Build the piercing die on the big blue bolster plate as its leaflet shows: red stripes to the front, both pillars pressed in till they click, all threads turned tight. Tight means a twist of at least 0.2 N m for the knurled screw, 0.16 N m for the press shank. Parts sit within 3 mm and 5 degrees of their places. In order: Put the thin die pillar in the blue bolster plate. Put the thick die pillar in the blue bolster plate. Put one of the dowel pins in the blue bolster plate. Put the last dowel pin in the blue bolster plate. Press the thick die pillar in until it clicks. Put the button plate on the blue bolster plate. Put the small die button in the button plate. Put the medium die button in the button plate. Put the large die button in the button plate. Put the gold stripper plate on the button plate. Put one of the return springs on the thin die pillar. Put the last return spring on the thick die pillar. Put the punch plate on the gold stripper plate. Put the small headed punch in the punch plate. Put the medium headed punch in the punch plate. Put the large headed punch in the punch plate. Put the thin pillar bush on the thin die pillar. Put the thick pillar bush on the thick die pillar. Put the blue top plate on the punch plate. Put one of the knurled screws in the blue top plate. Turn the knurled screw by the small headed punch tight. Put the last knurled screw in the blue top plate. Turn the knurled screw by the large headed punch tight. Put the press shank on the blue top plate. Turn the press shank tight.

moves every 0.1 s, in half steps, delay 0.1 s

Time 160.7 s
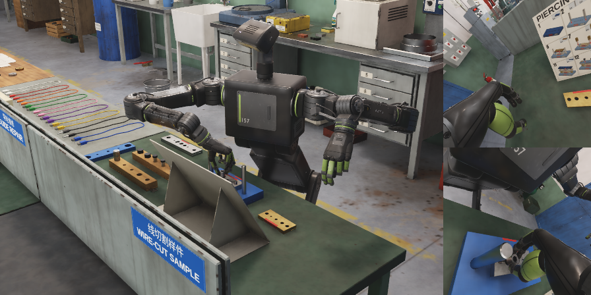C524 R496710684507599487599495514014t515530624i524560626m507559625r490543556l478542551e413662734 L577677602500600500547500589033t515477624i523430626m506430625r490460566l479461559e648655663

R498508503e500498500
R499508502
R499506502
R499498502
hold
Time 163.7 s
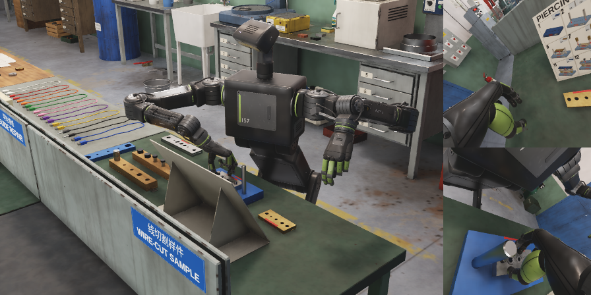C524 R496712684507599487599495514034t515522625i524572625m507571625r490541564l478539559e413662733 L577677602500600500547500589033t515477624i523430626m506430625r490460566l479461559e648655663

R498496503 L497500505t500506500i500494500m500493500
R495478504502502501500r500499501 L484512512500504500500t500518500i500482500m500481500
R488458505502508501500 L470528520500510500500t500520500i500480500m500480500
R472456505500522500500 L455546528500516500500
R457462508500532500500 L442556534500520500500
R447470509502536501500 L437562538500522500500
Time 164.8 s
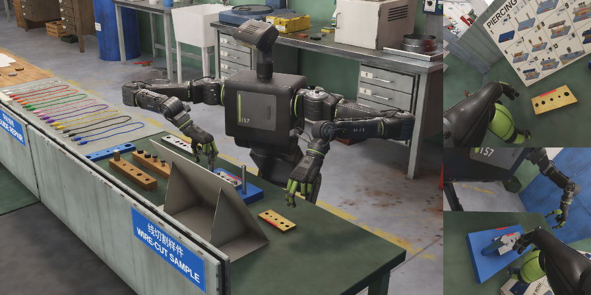C524 R476698686500599489594496467034t515522625i524572625m507571625r490540566l478539559e408654759 L552703616500600500570500571075t515498624i523408626m506408625r490460566l479461559e642661656

R445480508503536499500e500496557 L448556533500518500500e470512472
R445482508502538501500 L455544528499516502500
R445484508502538501500 L468534521499512502500
R446480507502538501500 L481520514499508502500
R448482508503538499500 L492510507
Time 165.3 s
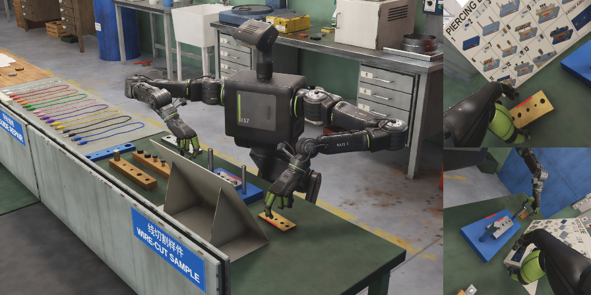C524 R462694687497600491579497439034t515522625i524572625m507571625r490540566l478539559e408654771 L540716623500600500580500560075t515498624i523408626m506408625r490460566l479461559e636664650

R446482507503536499500
R446480507503536499500
R446482507503538499500
R446482507501538498500 L501498503
R446482507501538498500
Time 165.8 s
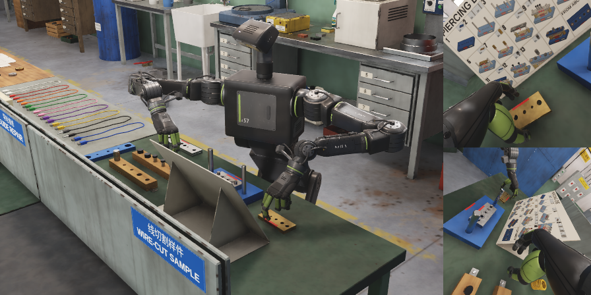C524 R447689689496600495552498415034t515522625i524572625m507571625r490540566l478539559e410654782 L539718624500600500581500559075t515498624i523408626m506408625r490460566l479461559e635665650

R444482506503538499500
R444480506503536499500
R446480507500536500500
R446482507500538500500
R446482507501538498500
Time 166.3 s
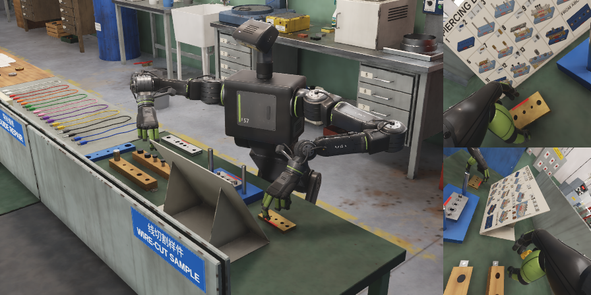C524 R431685691496600498519498402034t515522625i524572625m507571625r490540566l478539559e412655788 L539718624500600500581500559075t515498624i523408626m506408625r490460566l479461559e635665650

R444482506501538498500
R444482506501538498500
R446482507501536498500
R446482507501536498500
R447482505501536498500
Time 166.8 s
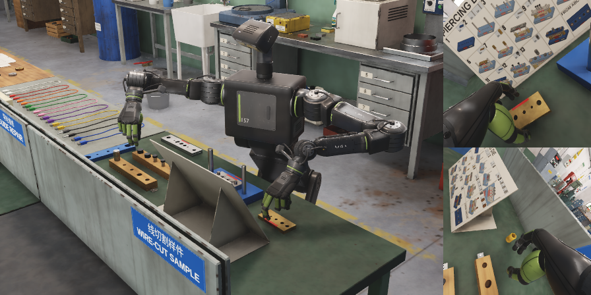C524 R414680693499600500480500402034t515522625i524572625m507571625r490540566l478539559e413655789 L539718624500600500581500559075t515498624i523408626m506408625r490460566l479461559e635665650

R453482506500534500500
R460486505500528500500
R473490503500520500500
R483492502500512500500
R492494502500506500500
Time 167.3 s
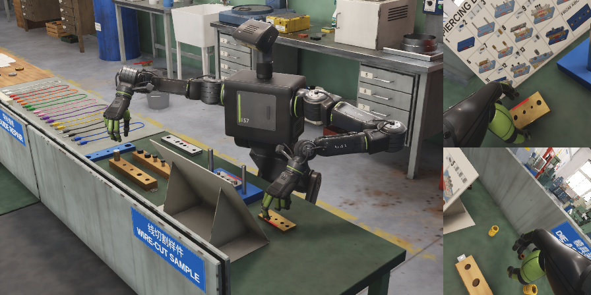C524 R403676694500600500455500411034t515522625i524572625m507571625r490540566l478539559e412654788 L539718624500600500581500559075t515498624i523408626m506408625r490460566l479461559e635665650

hold
hold
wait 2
R504498500 L503498499
R505498498 L504500497
R504498500
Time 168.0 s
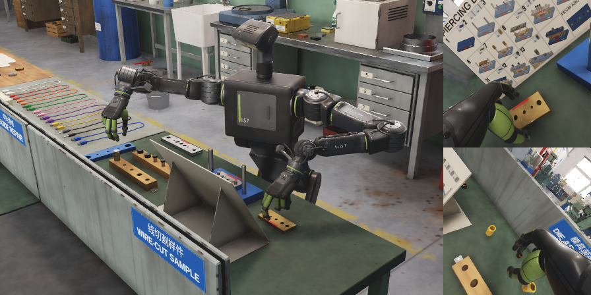C524 R402676694500600500453500411034t515522625i524572625m507571625r490540566l478539559e412654787 L539718624500600500581500559075t515498624i523408626m506408625r490460566l479461559e635665650

hold
hold
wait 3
L501508498500502500500
L499518497
L499526497500502500500
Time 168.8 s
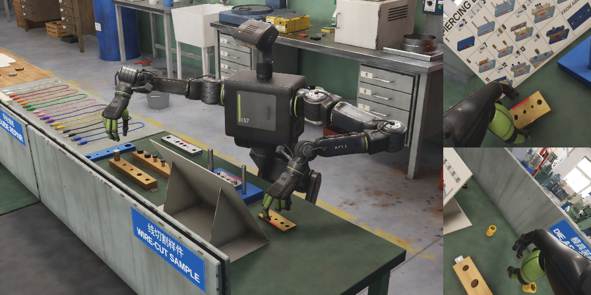C524 R403676694500600500454500411034t515522625i524572625m507571625r490540566l478539559e412654788 L539719623500600500581500558075t515498624i523408626m506408625r490460566l479461559e635665650

L499526497498502499500
L500520500
L502512501500500500500
L502506501
hold
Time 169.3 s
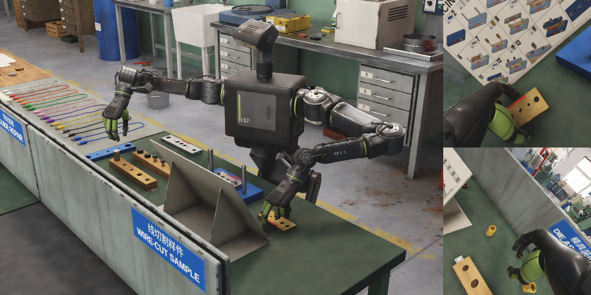C524 R403676694500600500453500411034t515522625i524572625m507571625r490540566l478539559e412654788 L539725623500600500582500557075t515498624i523408626m506408625r490460566l479461559e634667649

hold
Lt500493501i500504500m500505500
hold
Lt500494500m500505500
Li500504500m500505500
Lt500497500m500505500
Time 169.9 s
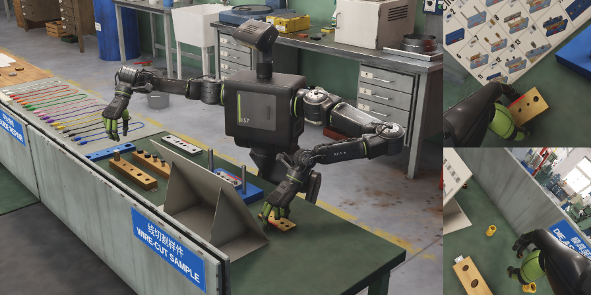C524 R403676694500600500453500411034t515522625i524572625m507571625r490540566l478539559e412654788 L538725623500600500582500558065t515492625i523411626m506413625r490460566l479461559e634667649

Lt500496500i500504500m500505500
Lt500496500i500504500m500505500
Lt500496500i500504500m500505500
Lt500496500i500504500m501500500
Lt500501500i500504500m500499500
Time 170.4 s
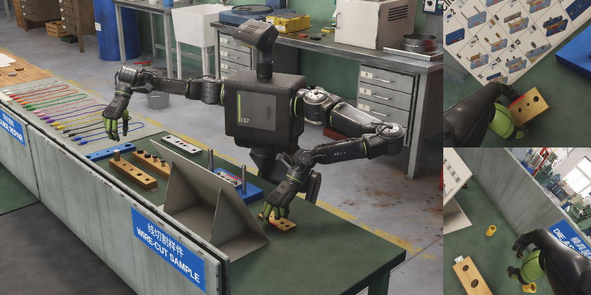C524 R403676694500600500454500411034t515522625i524572625m507571625r490540566l478539559e412654788 L538725623500600500582500558054t515488625i523419626m506418626r490460566l479461559e634667649

Li500500499m500501500
Lt501486498i500506499m500509498r500499499l500499499
Lt502470494i499514498m500516496r500500497l501500498
Lt504460489i498520497m499520494l501500497
Lr500500497l501500497
Lt504460488i498521496m499522494r500500497
Lr500500497l501500498
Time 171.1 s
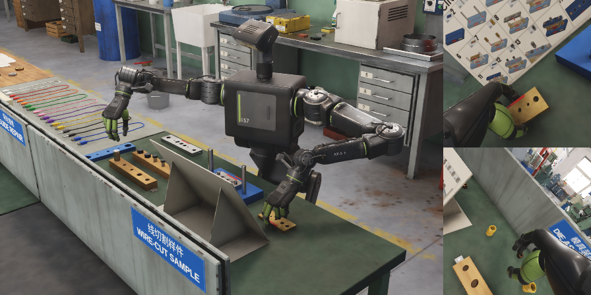C524 R403676694500600500454500411034t515522625i524572625m507571625r490540566l478539559e412654788 L538725623500600500582500557050t515485624i523420625m506420625r490460562l479461556e634667649

Lr500500497l500500498
hold
L502496501500502500500i499521496r500499497l500500498
L501480503500506500500
L499460506500512500500
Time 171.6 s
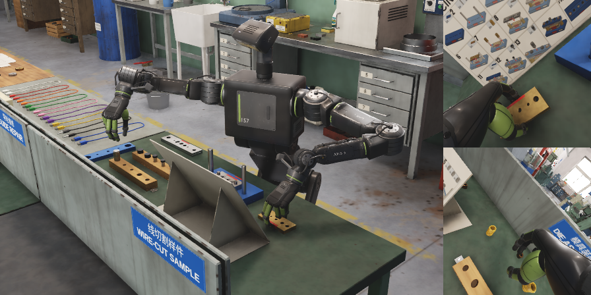C524 R403676694500600500453500411034t515522625i524572625m507571625r490540566l478539559e412654788 L539725623501600500583499556050t515485624i523420625m506421625r490460558l479461553e634667649

L491444511499522502500t503460487r499499499l500499499
L488436518499532502500
L485440523499538502500
L483448527500538500500r500499499l500499499
L480454528500538500500
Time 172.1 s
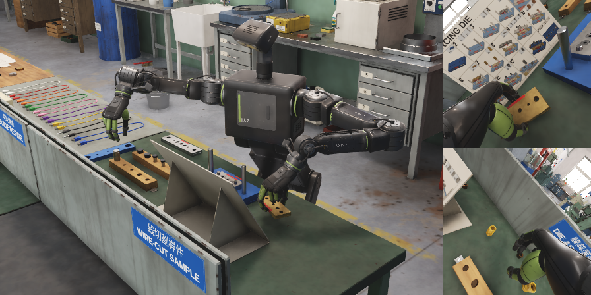C524 R403676694500600500453500411034t515522625i524572625m507571625r490540566l478539559e412654788 L535710628500600500596500529050t515485624i523421625m506421625r490459557l478460552e633663648

L481456526500538500500e481488485
L482458529502538501500e481488485
L482458529502536501500e479488484
L482460529499536502500e473490483
L482462529500538500500e474490481
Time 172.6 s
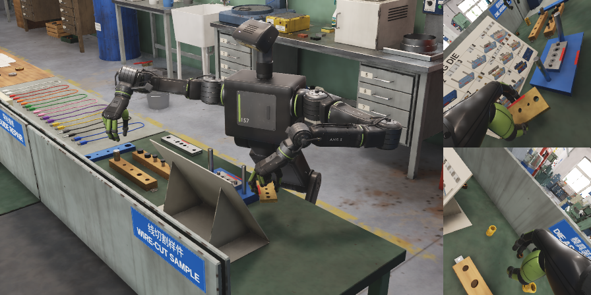C524 R403676694500600500454500411034t515522625i524572625m507571625r490540566l478539559e412654788 L530700635500600500600500493050t515485624i523421625m506421625r490458556l478459551e628660644

L482464529500538500500
L482464529500538500500
L480462528500536500500t502460487r500499499l500499500
L481466530502536501500
L481466530502538501500
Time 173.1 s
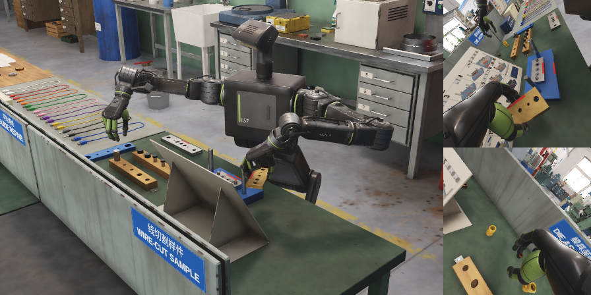C524 R403676694500600500453500411034t515522625i524572625m507571625r490540566l478539559e412654788 L524692643500600500591500458050t515485624i523421625m506421625r490457556l478458551e618659639

L481466530500538500500
L482464529500536500500
L482464529500536500500
L483466530500538500500
L483466531500538500500e450486486
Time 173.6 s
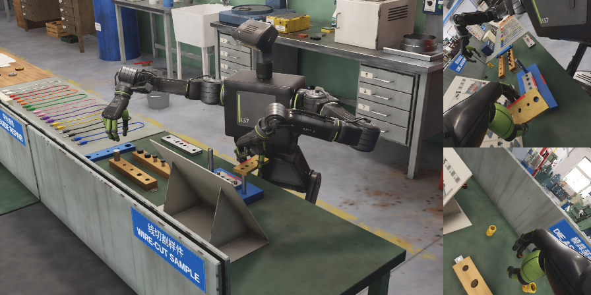C524 R403676694500600500454500411034t515522625i524572625m507571625r490540566l478539559e412654788 L519684650500600500573500431050t514485624i524421625m506421626r490457556l478458551e608657635

L482466529500538500500e449482488
L482466529500538500500e444484489
L481466530502536501500e443490491
L481464530500536500500e444486494
L483466530500538500500e445482497
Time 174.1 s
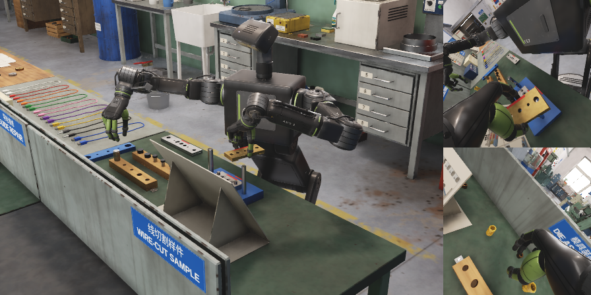C524 R402676694500600500454500411034t515522625i524572625m507571625r490540566l478539559e412654788 L513676658500600500544500410050t514485624i524421625m506421626r490457556l478458551e593654632

L483470530500538500500
L482470529500538500500
L481474530500538500500
L483480531500536500500
L483486531499536502500
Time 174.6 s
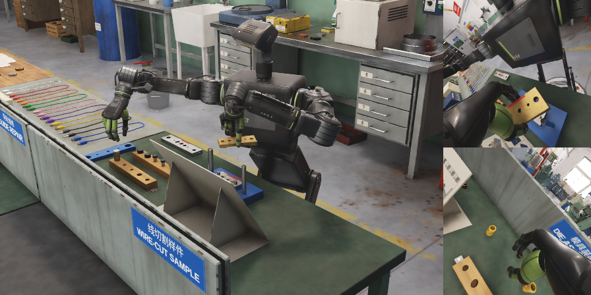C524 R402676694500600500453500411034t515522625i524572625m507571625r490540566l478539559e412654788 L508670666500600500509500400050t514485624i524421625m506421626r490457556l478458551e576650632

L481494530499538502500
L480502532500538500500e439496514
L483516531500536500500e447504514
L484528528500536500500e456498514
L486540524500538500500e463492514
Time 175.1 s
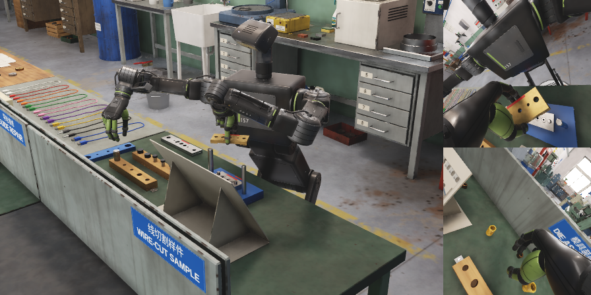C524 R402676694500600500453500411034t515522625i524572625m507571625r490540566l478539559e412654788 L501674675500600500470500405050t514485624i524421625m506421626r490457556l478458551e559650636

L490550522500538500500e467488514
L493558517500538500500e470494513
L496562511500536500500e471506511
L498566508499536502500e471514511
Re501496503 L499566506501536503500e472514514
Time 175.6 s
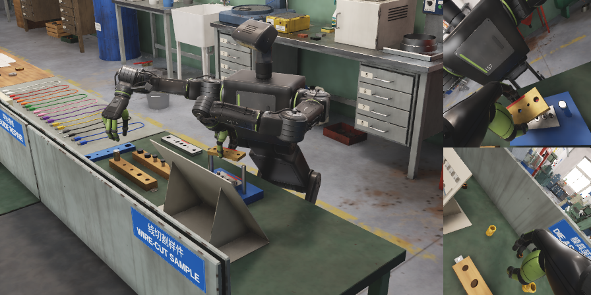C524 R402676694500600500454500411034t515522625i524572625m507571625r490540566l478539559e412654787 L499689679500600500441500419050t514485624i524421625m506421626r490457556l478458551e552649638

L502558505500532500500e475506511
L503544504500526500500e475506511
L503532502500520500500e484512507
L502518501499512502500e491510504
Le494500503
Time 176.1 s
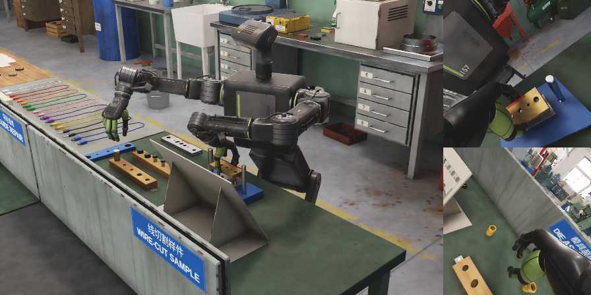C524 R402676694500600500454500411034t515522625i524572625m507571625r490540566l478539559e412653788 L498704680500600500422500437050t514485624i524421625m506421626r490457556l478458551e546653641

L503496502500502500500
L503494502
hold
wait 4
L504496500
L504500500499500502500
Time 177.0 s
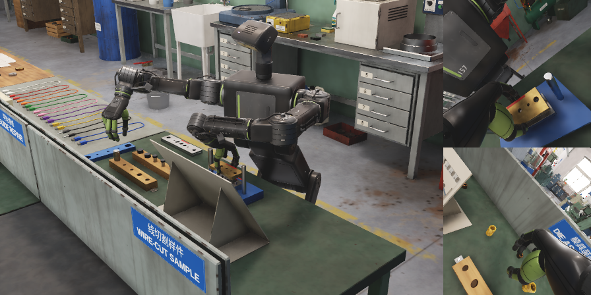C524 R402676694500600500453500411034t515522625i524572625m507571625r490540566l478539559e412653788 L498704680500600500422500438050t514485624i524421625m506421626r490457556l478458551e546653641

L504504500
L504504500497502501500
L504504500
L504502500499502502500
L504504500t504460487
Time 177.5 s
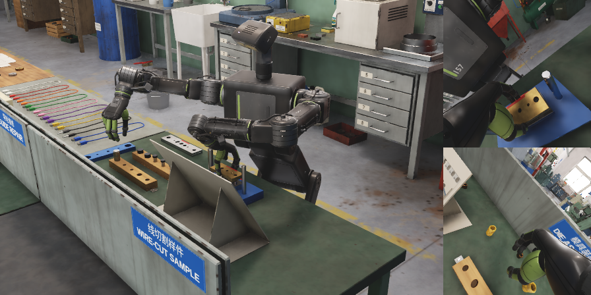C524 R402676694500600500454500411034t515522625i524572625m507571625r490540566l478539559e412653788 L499707680499600499421499439050t514485624i524421625m506421626r490457556l478458551e546655641

L503504502
L503504502
L502502501
L502502501
L502504501
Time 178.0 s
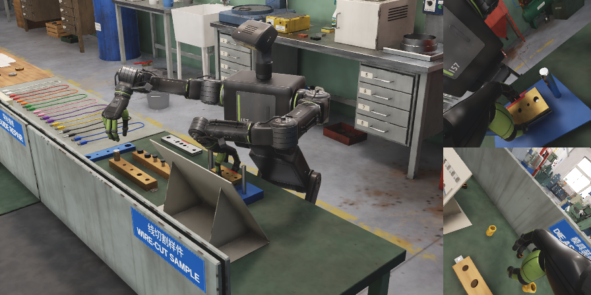C524 R402676694500600500453500411034t515522625i524572625m507571625r490540566l478539559e412653788 L499709680499600499421498439050t514485624i524421625m506421626r490457556l478458551e546656641

L504506500
L503504499
L503502499
L502504501
L502502501
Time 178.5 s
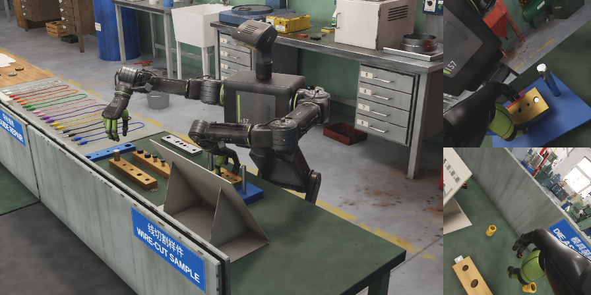C524 R402676694500600500453500411034t515522625i524572625m507571625r490540566l478539559e412653788 L499712680499600499421498439050t514485624i524421625m506421626r490457556l478458551e546658641

L502494501
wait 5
L504500500t504464490i498519496m500519494
Lt502483497i499509499m500509498
Lt500501500i500499500m500499500
L503498499t500502500i500497500m500497500
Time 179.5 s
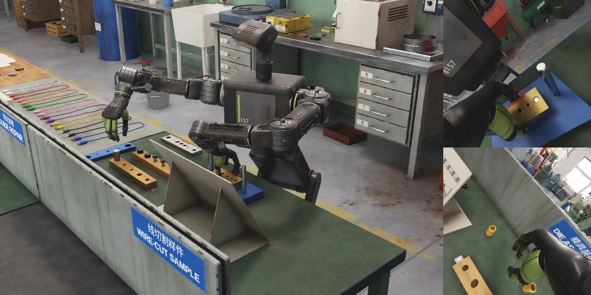C524 R402676694500600500453500411034t515522625i524572625m507571625r490540566l478539559e412653788 L499712680499600499421498439051t514486624i523421625m506421625r490457556l478458551e546658641

Lt500503500i500495500m500495500
Lt501512499i500488500m500489500r500501502l500501501
Lt501509500i500491500m500491500r500502506l501502505
Lt501505500i500498500m500497500r500501504l500501503
Lt500499500r500502504l501501505
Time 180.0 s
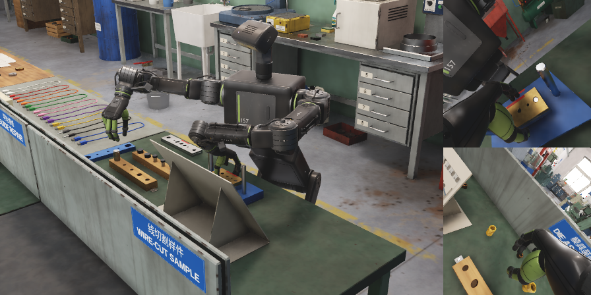C524 R402676694500600500453500411034t515522625i524572625m507571625r490540566l478539559e412653788 L499712679499600499421498439073t515497624i523409625m506409625r490459560l478460554e546658641

Lt500498500r500501505l501501504
hold
Ll500500502
Lt500499500r500500502l500500501
Rt500498500i500501500m500502500
R504508489500494500500t500489500i500510500m500511500 L503482502500498500500
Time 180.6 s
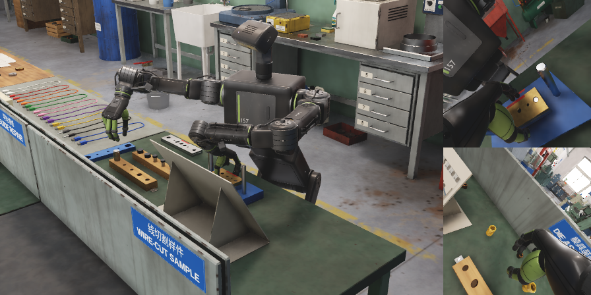C524 R402676694500600500453500411034t515522625i524572625m507571625r490540566l478539559e412653788 L499712679499600499421498439069t515495624i523412625m506411626r490460565l479461559e546658641

R506520469500486500500 L503460502500494500500
R509536448500476500500 L507444495500484500500
R509550430499470502500 L512436491500472500500
R510556421499466502500 L518438485500466500500e538466485
R511558419500464500500 L523448479500464500500e545464484
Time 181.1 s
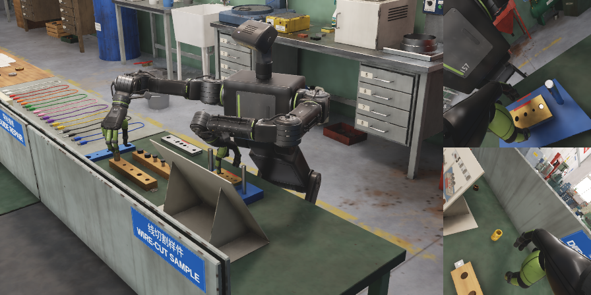C524 R404685683500600501469500405055t515512625i524581625m507582625r490540566l478539559e410653780 L500701679499600499429498430068t515495624i523412625m506411626r490460566l479461559e550653639

R511558419497464501500 L527458476500462500500e553474484
R511558419497464501500 L529466477500464500500
R510550425497466501500 L530472475500464500500
R508544436497472501500 L531476474500462500500
R506532453499480502500 L531480474500464500500
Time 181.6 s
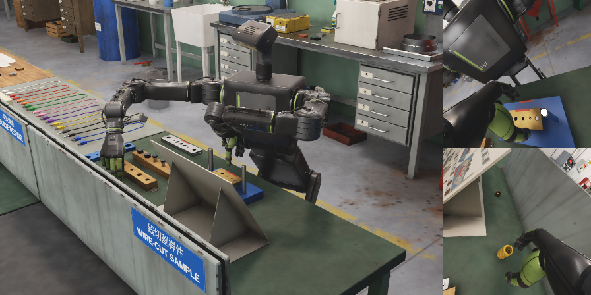C524 R406701661500600501502501400055t515512625i524582625m507582625r490540566l478539559e408656760 L507690672500600498457498410068t515495624i523412625m506411626r490460566l479461559e565647634

R506520469499486502500 L531482474502464501500
R504508484497492501500e500502479 L531486474502464501500
Re504498493 L531488474500464500500
R502498501500500500500 L531488474500462500500
L531490474500462500500e563496503
